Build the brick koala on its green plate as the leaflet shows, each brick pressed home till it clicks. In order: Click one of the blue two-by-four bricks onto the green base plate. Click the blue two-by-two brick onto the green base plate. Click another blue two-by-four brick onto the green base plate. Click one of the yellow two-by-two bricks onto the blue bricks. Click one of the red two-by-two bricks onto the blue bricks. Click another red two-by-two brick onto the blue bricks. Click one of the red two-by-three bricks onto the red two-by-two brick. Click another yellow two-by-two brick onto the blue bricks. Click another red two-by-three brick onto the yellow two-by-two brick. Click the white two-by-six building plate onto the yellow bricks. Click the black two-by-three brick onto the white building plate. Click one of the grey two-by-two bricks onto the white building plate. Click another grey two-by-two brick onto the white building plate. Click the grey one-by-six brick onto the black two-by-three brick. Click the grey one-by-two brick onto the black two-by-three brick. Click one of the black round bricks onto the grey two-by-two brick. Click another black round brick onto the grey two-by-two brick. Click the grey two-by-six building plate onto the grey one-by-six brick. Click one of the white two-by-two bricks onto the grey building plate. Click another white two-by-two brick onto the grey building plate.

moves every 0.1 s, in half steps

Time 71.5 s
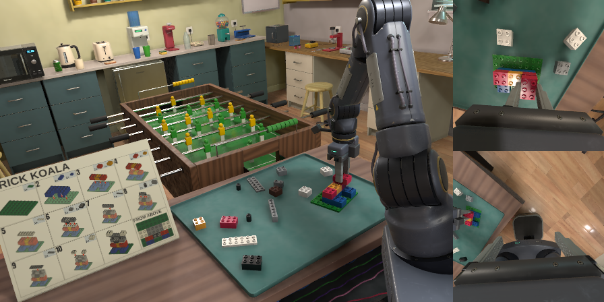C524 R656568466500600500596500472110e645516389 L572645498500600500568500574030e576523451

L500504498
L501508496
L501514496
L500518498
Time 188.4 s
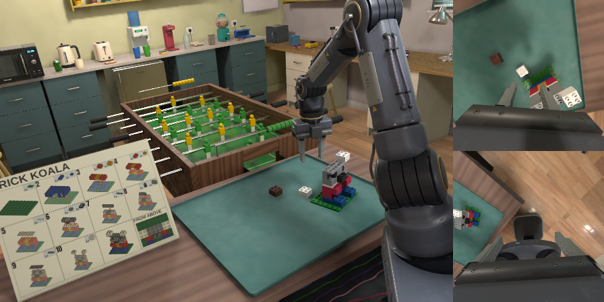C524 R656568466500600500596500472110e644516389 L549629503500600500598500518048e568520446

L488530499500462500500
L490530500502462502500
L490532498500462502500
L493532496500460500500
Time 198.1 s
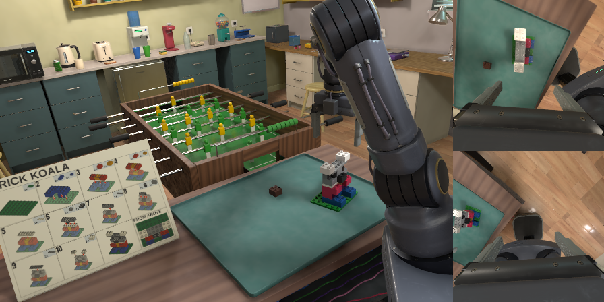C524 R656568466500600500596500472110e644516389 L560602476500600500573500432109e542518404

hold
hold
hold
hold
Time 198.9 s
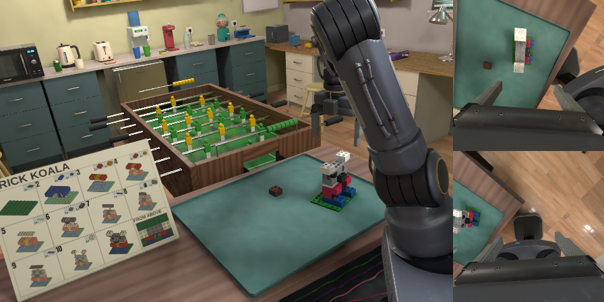C524 R656568466500600500596500472110e644516389 L560602476500600500573500432109e542518404

done
